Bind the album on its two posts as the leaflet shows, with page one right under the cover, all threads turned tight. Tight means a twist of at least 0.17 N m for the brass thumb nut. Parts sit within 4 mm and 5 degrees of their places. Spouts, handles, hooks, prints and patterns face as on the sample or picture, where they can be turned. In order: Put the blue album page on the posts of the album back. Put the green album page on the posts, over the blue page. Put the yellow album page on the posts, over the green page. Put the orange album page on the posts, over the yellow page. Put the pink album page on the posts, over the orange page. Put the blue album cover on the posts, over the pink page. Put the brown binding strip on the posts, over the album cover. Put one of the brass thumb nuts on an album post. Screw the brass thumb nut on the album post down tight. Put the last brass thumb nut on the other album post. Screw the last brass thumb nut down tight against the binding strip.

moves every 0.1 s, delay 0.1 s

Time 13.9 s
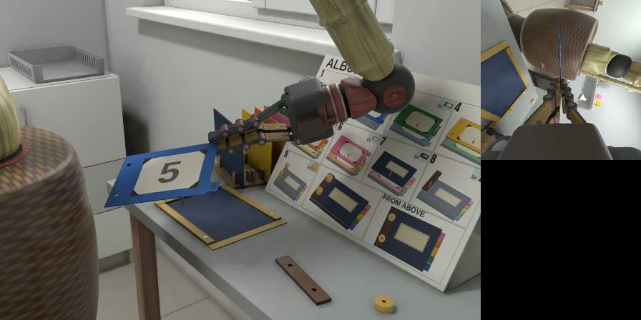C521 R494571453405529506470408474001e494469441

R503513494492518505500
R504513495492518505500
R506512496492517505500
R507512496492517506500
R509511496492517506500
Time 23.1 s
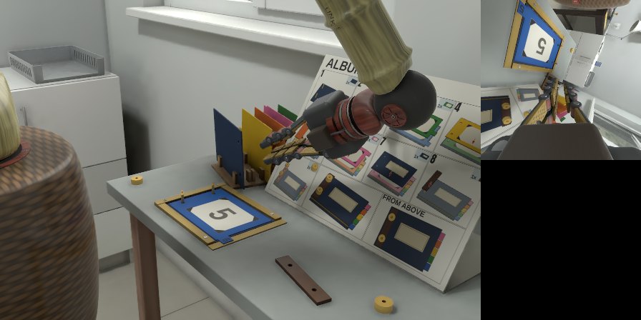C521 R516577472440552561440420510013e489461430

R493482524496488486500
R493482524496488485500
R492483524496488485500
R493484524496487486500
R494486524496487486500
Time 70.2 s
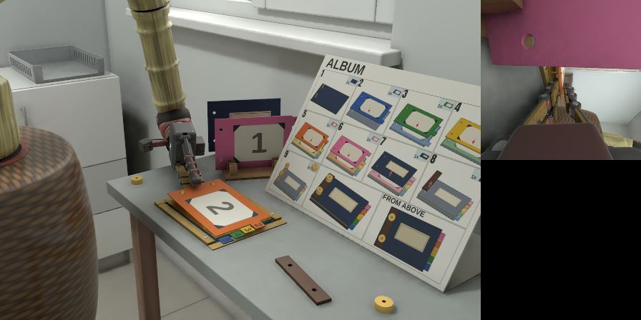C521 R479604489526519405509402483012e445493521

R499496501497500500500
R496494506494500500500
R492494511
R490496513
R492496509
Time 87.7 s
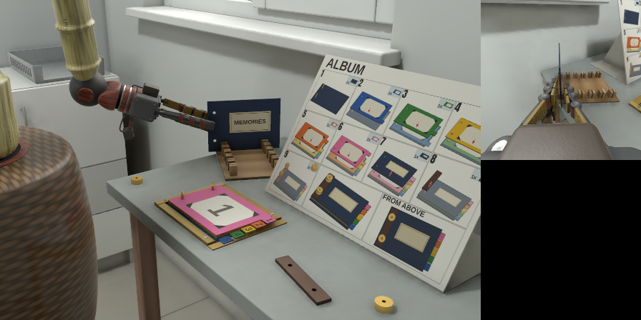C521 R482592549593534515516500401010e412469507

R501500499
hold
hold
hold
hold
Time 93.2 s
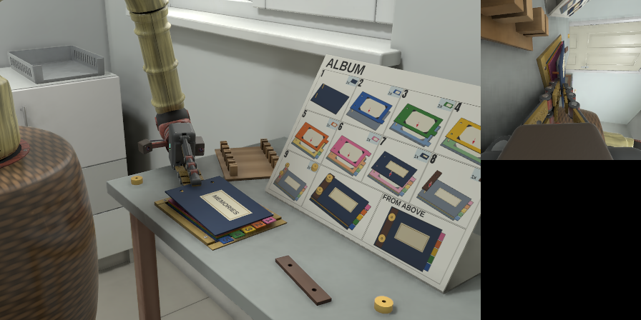C521 R479604490526518405507402483013e443494520

hold
R500498500
R498496503497500500500
R496494507494500500500
R492494511
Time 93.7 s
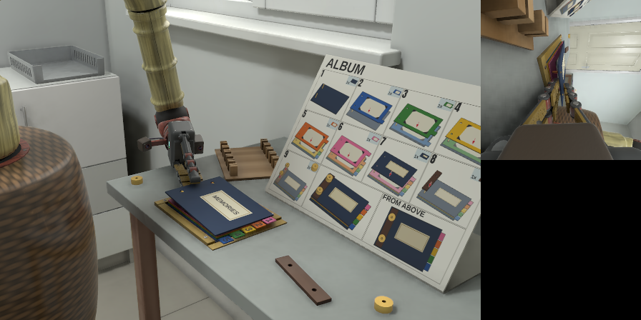C521 R478603491526516405508401486013e443495521

R490495513
R492496509
R496496502
R501497497
R503498495
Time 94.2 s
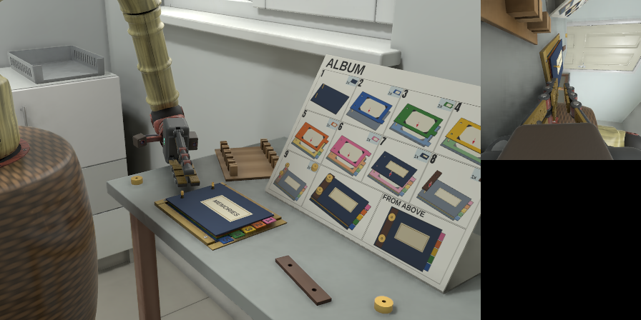C521 R475602495526515405508401487013e440495523

R503500495
R502500496
R501501497
hold
hold
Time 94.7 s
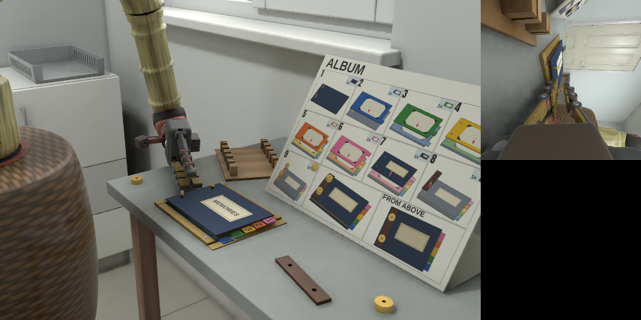C521 R476603494526515405508401487013e441496522

hold
R502488496501496502533
R504478494503493504500
R509472489505490507500
R514473483506487509500
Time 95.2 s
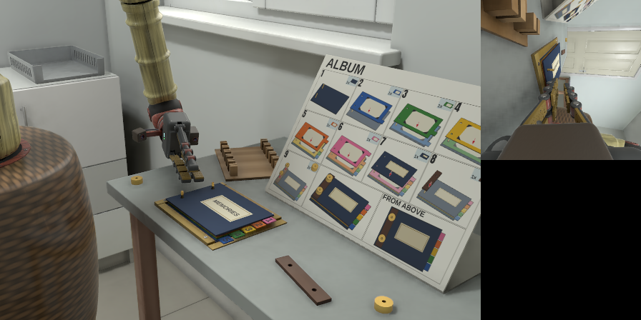C521 R478596492534520408515402484013e439485519

R520477479507486510500e496455474
R523482475507485510500e499460470
R526487473506485510500
R527491471506485510500
R528495470507485510500
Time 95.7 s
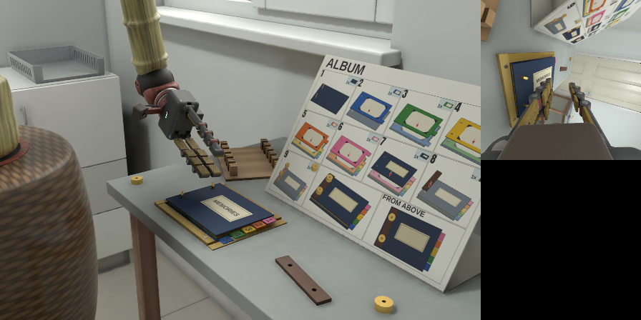C521 R490588479551537423537409480046e439463503

R528498469507485510500
R527500468507485510500
R527502468507485511500
R526503469507485511500
R525504468507485510500
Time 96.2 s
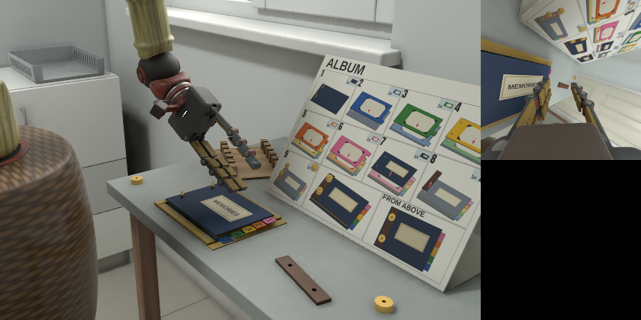C521 R505589463560557444558421483046e446449482

R524504467507485510500
R523504466507484510500
R521504465507484509500
R519504464508484508500
R516504463508484508500
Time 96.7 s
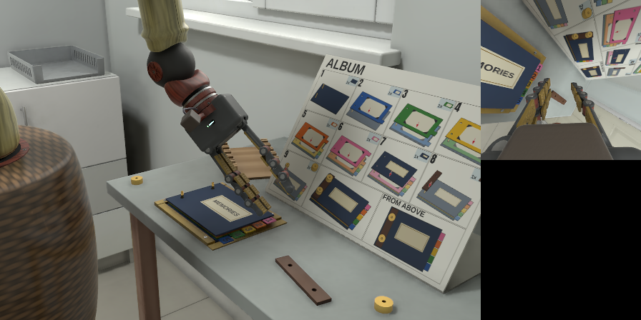C521 R517592447561573469574434492046e451441456

R513503462507484508500
R508502461506484509500
R503502461505485510500
R499502465503486511500
R498502470500487513500
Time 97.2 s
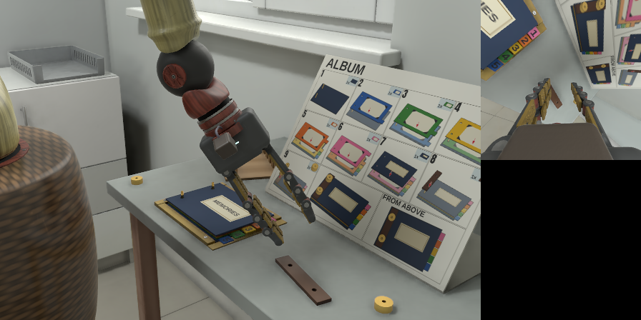C521 R521594427553585493585448508046e447438431

R500500476498488515500
R503500483497489516500
R505500488497490517500
R505500491498491517500
R506499490499492516500
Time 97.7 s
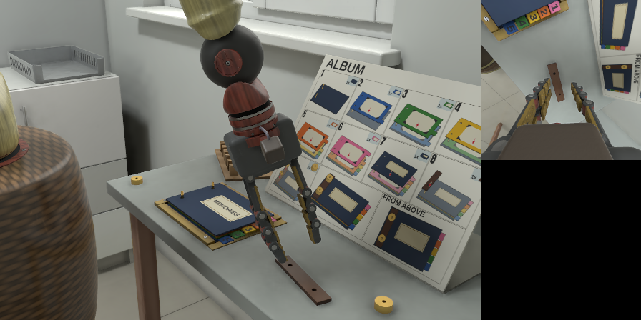C521 R523595419527596498593475527046e453438425

R505500491499491515500
R504500493500492514500
R502501495500493512500
R501500497500495509500
R500500499500496506500
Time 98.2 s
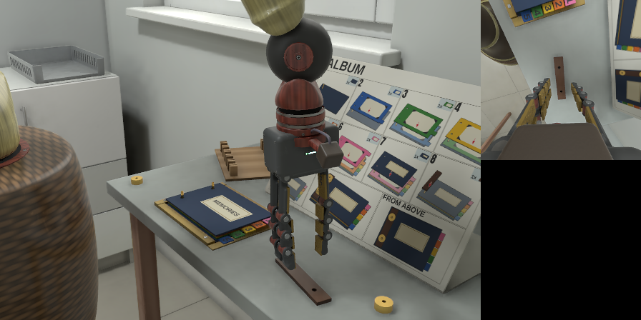C521 R525596415503600499592497540046e462442423

hold
R498499500
hold
hold
hold
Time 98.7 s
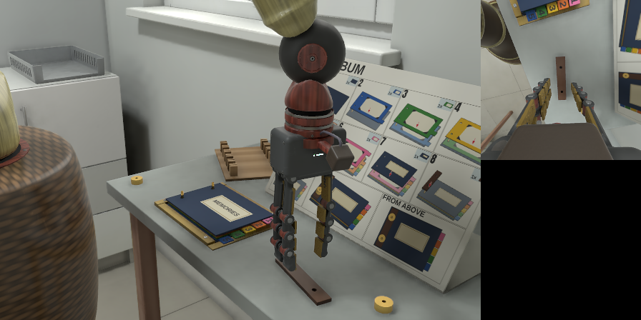C521 R525597415501600499591499541046e463442422

hold
R499498501
R498498501
R498498501
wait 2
R499507501501500500494
R499515502
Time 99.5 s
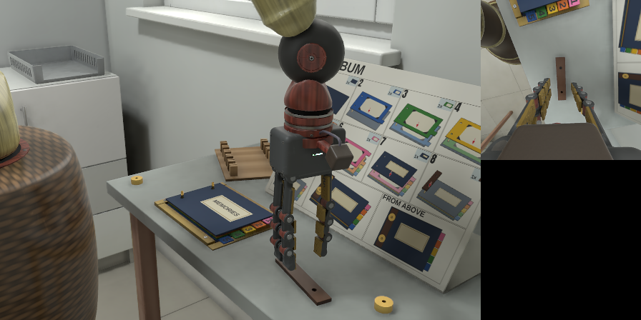C521 R525597416501600500591499541046e464443422

R499518502
R499514501500500500500
R498512500500500500460
R498510500500500500460
R498505500
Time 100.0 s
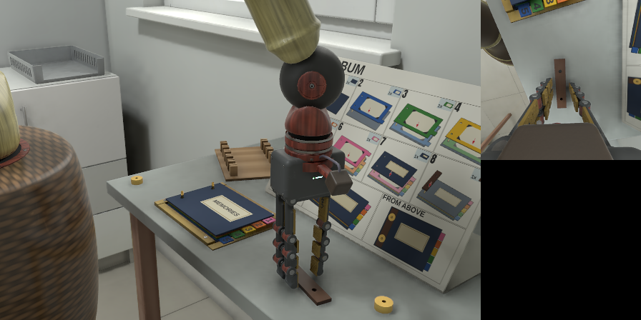C521 R525606416500600500591500541030e469448422

hold
hold
hold
R498492505500504500500
R495486510500509500500
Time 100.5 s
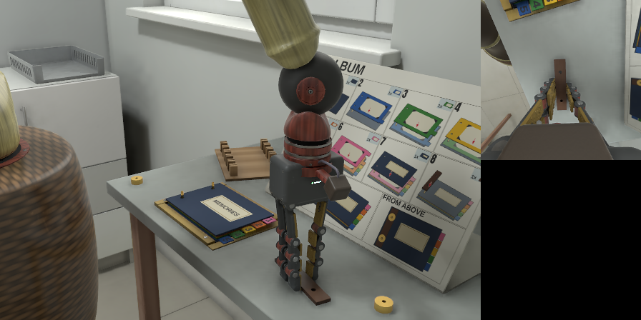C521 R525606417500600500592500539023e469448422

R491482519499514500500
R486482526500517501500
R484482531500519501500
R483483533500519501500
R481485534500519501500
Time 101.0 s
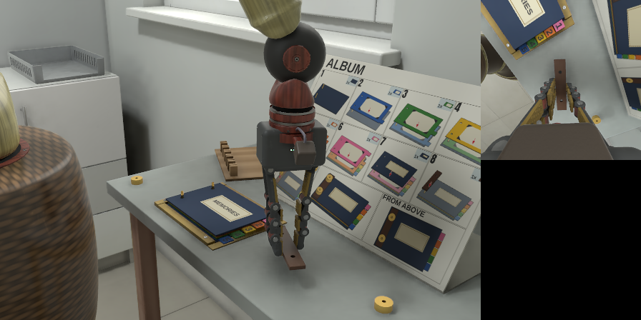C521 R518597430500600499600500510023e461441430

R481486534501520501500
R480488534501520501500
R480489534500520501500
R479491534500520501500
R478493534500520500500
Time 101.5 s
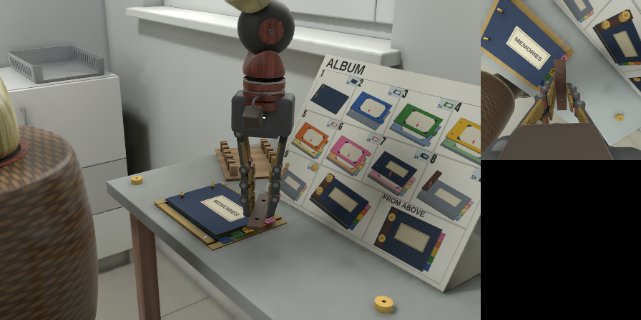C521 R508592448499600499597501474023e452435439

R477496533500520500500
R477498532501519500500
R477500532501519499500
R477502532501520499500
R476503531501520499500
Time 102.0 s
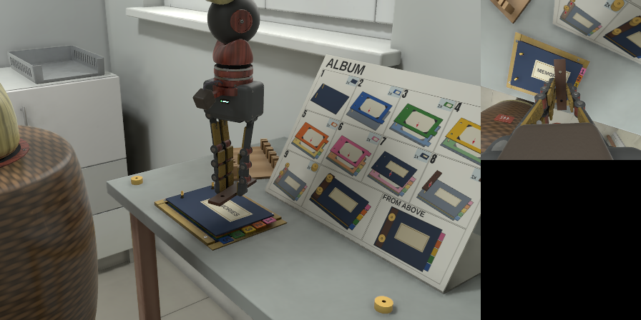C521 R497592465500600499581499442023e446433447

R476505530501519499500
R478506527501517500500
R482506522502515500500
R487504516502511500500
R491502511501508500500
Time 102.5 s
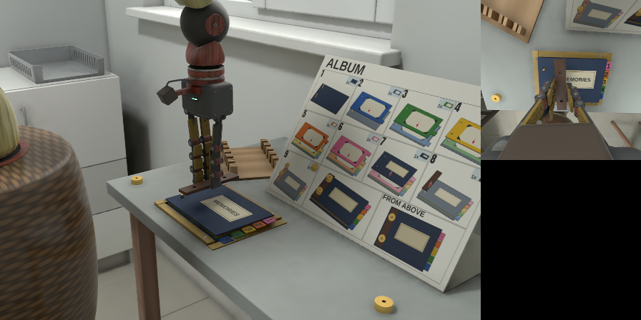C521 R486595478501600500562500421023e442434453

R495500506
R498499501
hold
hold
hold
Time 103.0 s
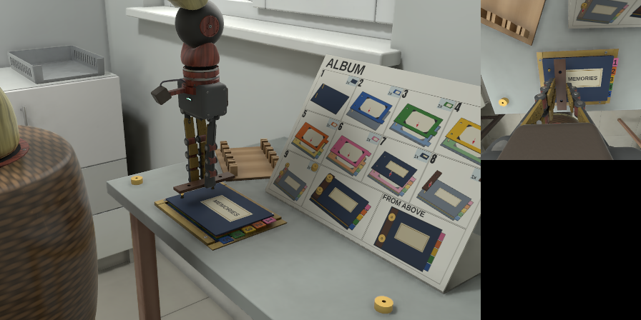C521 R485595479501600501559500419023e442434454

hold
R500499499
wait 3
R494501507500500499500
R489504514
R488505514
R492504510501500500500
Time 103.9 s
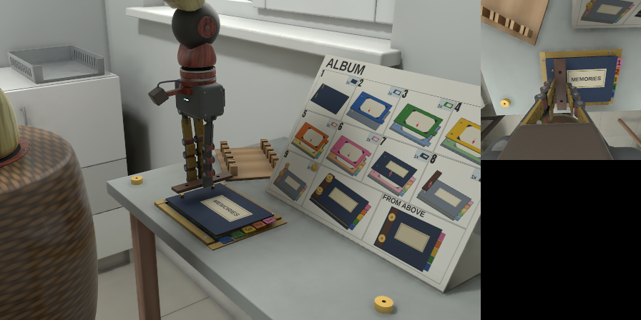C521 R482597483502600500559499419023e441435457

R496503504
R499503500
R500504499
R500505499
R499505499
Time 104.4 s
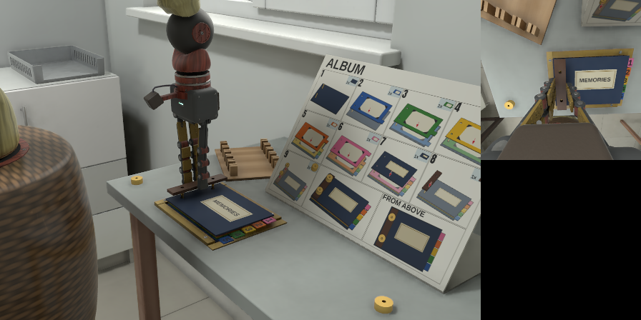C521 R481599485502600501559500419023e442437459

R499505499
R500505499
R500505499
hold
hold
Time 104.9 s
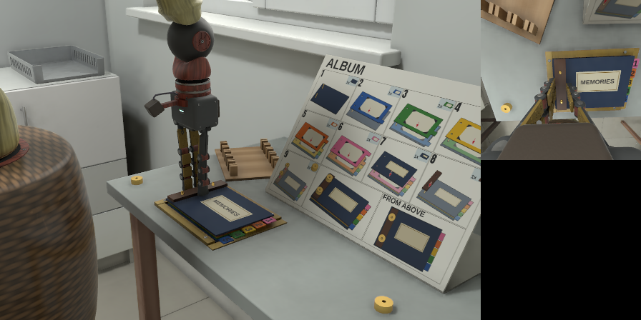C521 R481603485502600501559500419023e444438460

hold
R499499499500500500511
hold
hold
hold
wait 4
